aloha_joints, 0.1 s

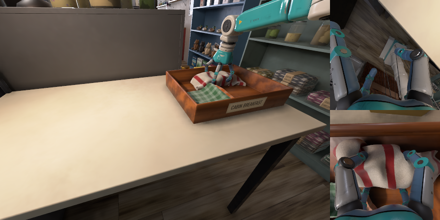R joints 55 60 -62 40 -92 68 -39, 546 -586 51, 13 -3 -99, -87 -49 -10, 93, tips 0 -53 123, 54 0 123, 0 53 123, -59 0 123. L joints 106 91 -123 132 -89 58 35, 323 365 160, 1 -1 -100, 95 -32 1, 58, tips 0 35 123, 97 0 108, 0 -36 123, -96 0 108. Torso joints 528. Base. Head -31 35. Camera 151 -46 289, 69 -43 -58, -52 -85 0
[1.850, 1.590, -2.154, 2.302, -1.548, 1.018, 0.615, 0.46, 0.000, 0.035, 0.123, 0.097, 0.000, 0.108, 0.000, -0.036, 0.123, -0.096, 0.000, 0.108, 0.965, 1.041, -1.076, 0.704, -1.598, 1.182, -0.684, 0.74, 0.000, -0.053, 0.123, 0.054, 0.000, 0.123, 0.000, 0.053, 0.123, -0.059, 0.000, 0.123, 0.528, 0.000, 0.000, 0.000, -0.549, 0.618]

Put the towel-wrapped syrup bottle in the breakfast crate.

[1.850, 1.591, -2.155, 2.302, -1.548, 1.017, 0.613, 0.46, 0.000, 0.035, 0.123, 0.096, 0.000, 0.109, 0.000, -0.036, 0.123, -0.096, 0.000, 0.109, 0.965, 1.050, -1.077, 0.720, -1.599, 1.185, -0.676, 0.62, 0.000, -0.038, 0.123, 0.028, 0.000, 0.121, 0.000, 0.031, 0.122, -0.030, 0.000, 0.121, 0.528, 0.000, 0.000, 0.001, -0.549, 0.618]
